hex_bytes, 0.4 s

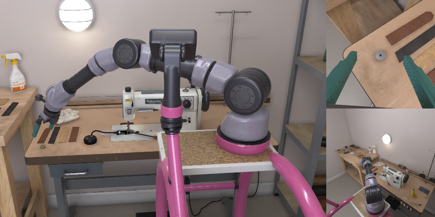R -545 723 1402, -46 83 32, 56 0 83, 80. Camera 822, 0 40 92, 100 0 0

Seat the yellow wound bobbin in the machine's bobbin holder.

7A17E3966804819805000
